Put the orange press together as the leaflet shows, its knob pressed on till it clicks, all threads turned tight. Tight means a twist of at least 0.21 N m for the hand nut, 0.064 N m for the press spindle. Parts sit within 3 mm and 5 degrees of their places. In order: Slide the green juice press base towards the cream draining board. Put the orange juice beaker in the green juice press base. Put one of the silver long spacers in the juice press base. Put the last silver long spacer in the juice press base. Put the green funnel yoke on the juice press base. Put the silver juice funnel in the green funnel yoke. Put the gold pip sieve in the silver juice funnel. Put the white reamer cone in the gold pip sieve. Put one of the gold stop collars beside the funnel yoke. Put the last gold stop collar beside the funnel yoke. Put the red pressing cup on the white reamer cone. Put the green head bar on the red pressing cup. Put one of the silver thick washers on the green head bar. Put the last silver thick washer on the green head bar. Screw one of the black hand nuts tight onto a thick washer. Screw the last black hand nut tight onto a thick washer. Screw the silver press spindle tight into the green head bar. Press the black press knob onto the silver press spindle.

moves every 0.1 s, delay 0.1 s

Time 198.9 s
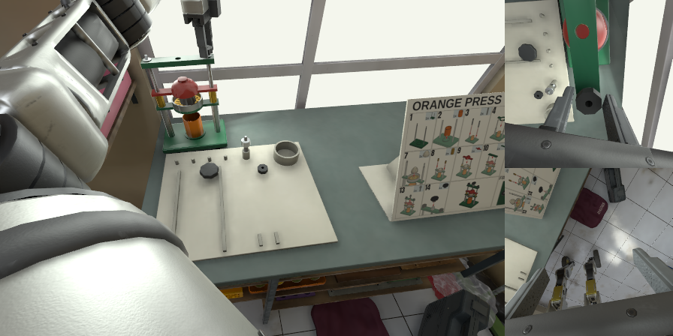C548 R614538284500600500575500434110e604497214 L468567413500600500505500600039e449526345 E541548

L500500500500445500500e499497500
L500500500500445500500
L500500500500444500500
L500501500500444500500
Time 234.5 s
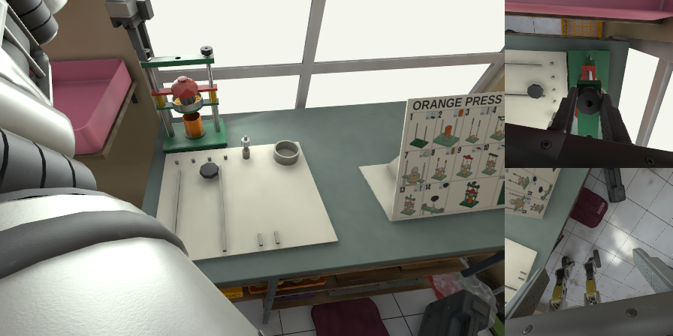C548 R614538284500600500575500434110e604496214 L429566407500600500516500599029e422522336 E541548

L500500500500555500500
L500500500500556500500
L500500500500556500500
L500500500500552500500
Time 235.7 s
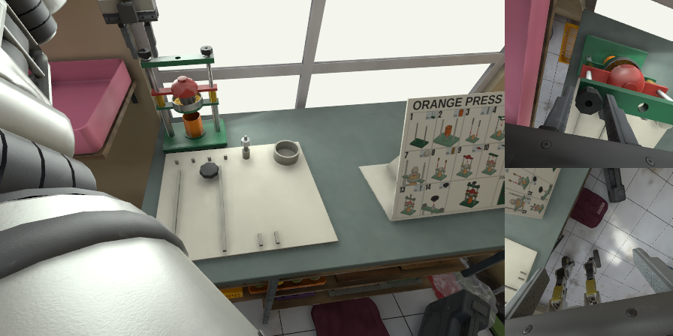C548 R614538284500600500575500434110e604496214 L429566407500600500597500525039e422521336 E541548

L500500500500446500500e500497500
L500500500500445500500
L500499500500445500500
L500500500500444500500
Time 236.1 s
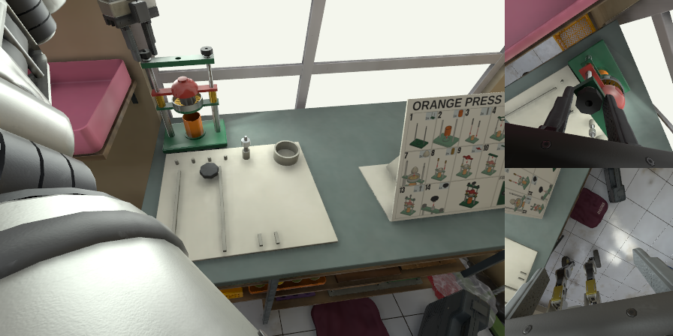C548 R614538284500600500575500434110e604496214 L429567407500600500550500586039e422521336 E541548

L500501500500444500500
L500500500500445500500
L499500500500445500500e501496501
L500500500500444500500
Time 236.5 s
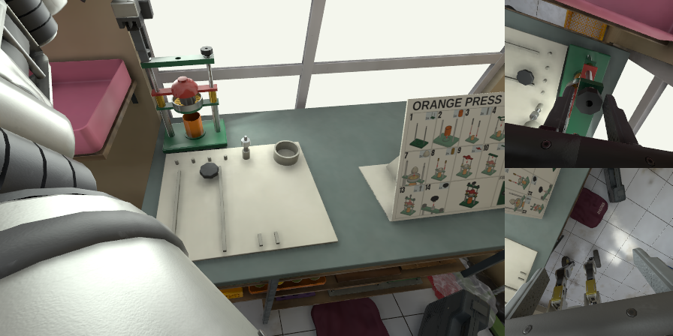C548 R614538284500600500575500434110e604496214 L429567407500600500469500595039e422522336 E541548

L500499500500444500500
L500500500500444500500
L500500500500444500500
L500500500500445500500
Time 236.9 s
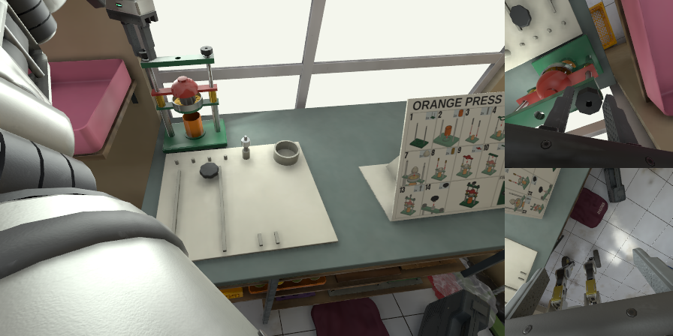C548 R614538284500600500575500434110e604496214 L429566407500600500409500540039e422521336 E541548

L500500500500445500500e500498499
L500500500500444499500
L500500500500444500500
L500501500500445500500
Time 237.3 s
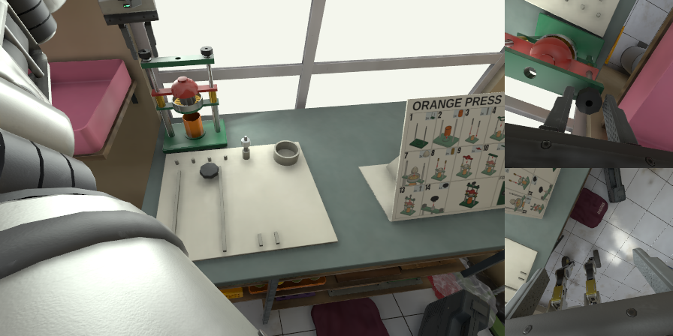C548 R614538284500600500575500434110e604496214 L429567407500600500409500459039e422521336 E541548

L501500500500445500500
L500500500500444500500e500498499
L500500500500444500500
L500499500500445500500
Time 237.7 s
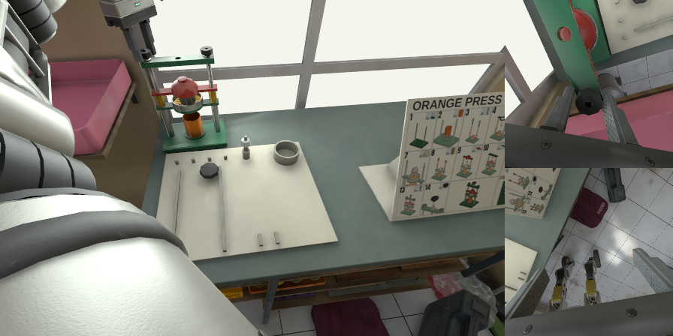C548 R614538284500600500575500434110e604496214 L429567407500600500469500405039e422521336 E541548

L500500500500445500500
L500500500500444500500
L500500500500444500500e500498500
L500500500500448500500
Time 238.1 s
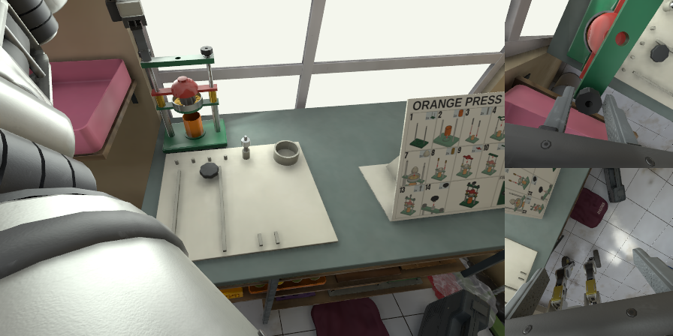C548 R614538284500600500575500434110e604496214 L429566407500600500559500419039e422521336 E541548

L500500500501465500500
L500501500500484500480
L500500500500495500500
L500500500500503500500
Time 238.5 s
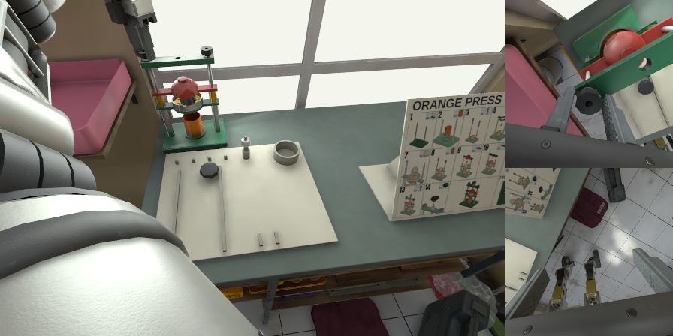C548 R614538284500600500575500434110e604496214 L429567407500600500582500443029e422521336 E541548

L500500500500524500500
L500500500500544500500
L500500500500553500500e500498499
L500500500500555500500
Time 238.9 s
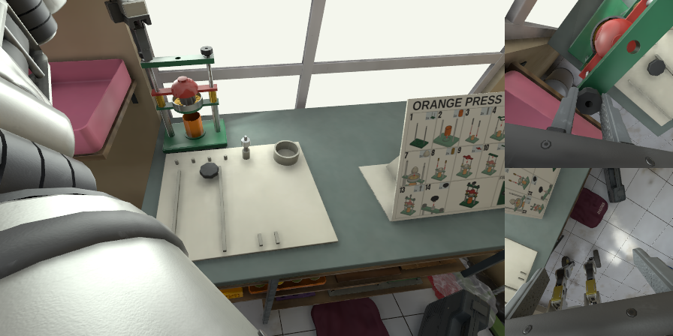C548 R614538284500600500575500434110e604496214 L429567407500600500550500413029e422521336 E541548

L500500500500556500500
L500500500500556500500
L500500500500556500500
L500500500500556500500
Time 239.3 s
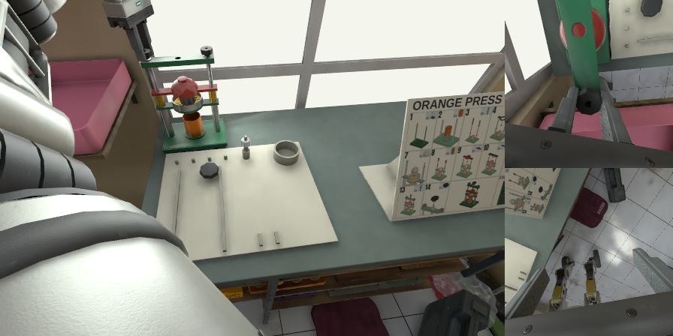C548 R614538284500600500575500434110e604496214 L429567407500600500469500405029e422521336 E541548

L500500500500556500500e500497499
L500500500500555500500
L500500500500555500500
L500500500500556500500
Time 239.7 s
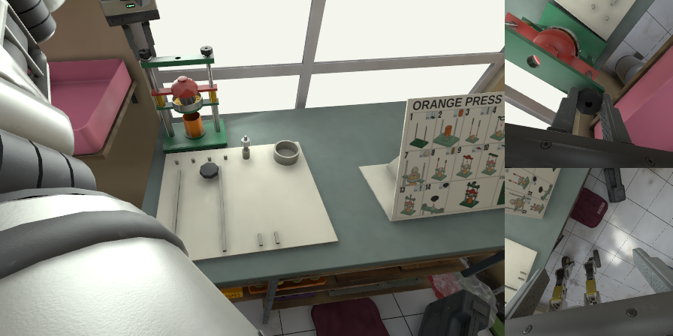C548 R614538284500600500575500434110e604496214 L429567407500600500409500459029e422521336 E541548

L500500500500556500500
L500500500500556500500
L500500500500556500500e500498500
L500500500500555500500
